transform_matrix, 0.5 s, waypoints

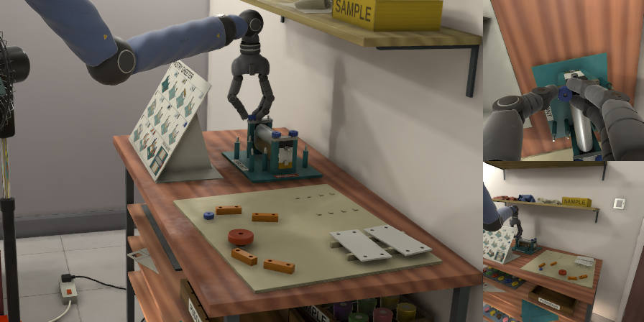R 949 -423 900, 3 -4 -100, 60 -80 5, 15, tips 0 -20 177, 15 14 178, -15 23 179. Base. Camera -1007 -1558 1464, 82 49 -30, 52 -85 4
matrix: 0.800 0.599 0.032 0.949 0.600 -0.799 -0.040 -0.423 0.002 0.051 -0.999 0.900; gripper: 0.015; thumb: 0.000 -0.020 0.177; index: 0.015 0.014 0.178; middle: -0.015 0.023 0.179
base: 0.000 0.000 0.000

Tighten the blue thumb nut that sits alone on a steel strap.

matrix: 0.801 0.598 0.032 0.949 0.599 -0.800 -0.040 -0.424 0.002 0.051 -0.999 0.900; gripper: 0.000; thumb: 0.000 -0.002 0.169; index: 0.015 0.000 0.173; middle: -0.015 0.009 0.173
